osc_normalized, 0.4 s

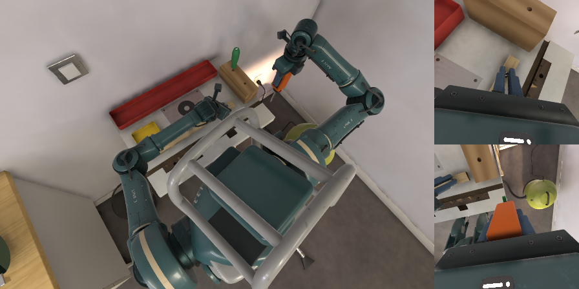R 306 -441 199, 0 0 -100, -1 -100 0, 42. L 410 -264 37, 21 -65 -73, -95 -31 0, 8. Base. Camera 43 95 884, 27 -25 -93, -60 -80 4

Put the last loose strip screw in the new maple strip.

[0.000, 0.000, 0.000, 0.000, 0.000, 0.000, 0.42, -0.001, 0.001, -0.027, 0.000, 0.000, 0.000, 0.64, 0.000, 0.000, 0.000]
